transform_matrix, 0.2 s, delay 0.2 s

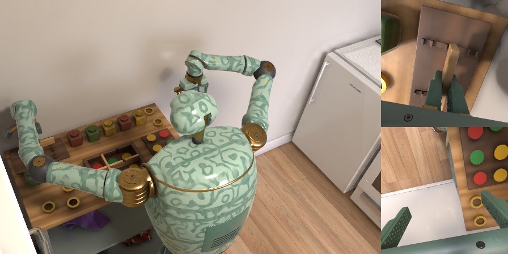R 431 -200 1065, 0 0 -100, 0 100 0, 110. L 592 447 927, 1 0 -100, 100 -2 1, 9. Base. Camera -627 591 2238, 56 -43 -71, -52 -85 10
right matrix: -1.000 0.000 -0.005 0.431 0.000 1.000 -0.002 -0.200 0.005 -0.002 -1.000 1.065; gripper: 0.110
left matrix: 0.018 1.000 0.007 0.592 1.000 -0.018 -0.002 0.447 -0.002 0.007 -1.000 0.927; gripper: 0.009
base: 0.000 0.000 0.000

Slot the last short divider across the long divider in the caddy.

left matrix: 0.279 0.960 0.003 0.556 0.960 -0.279 -0.005 0.388 -0.004 0.004 -1.000 0.969; gripper: 0.000
